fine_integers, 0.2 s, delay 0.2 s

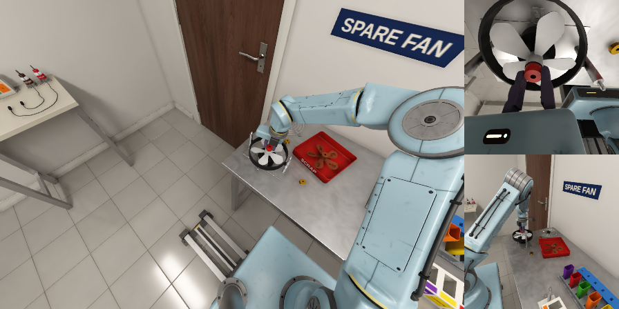R 409 383 108, -1 1 -100, 28 -96 -1, 25. Camera -8 232 661, 42 38 -83, 67 -74 0
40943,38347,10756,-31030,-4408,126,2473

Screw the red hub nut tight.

40077,38531,10750,-30093,9036,143,0
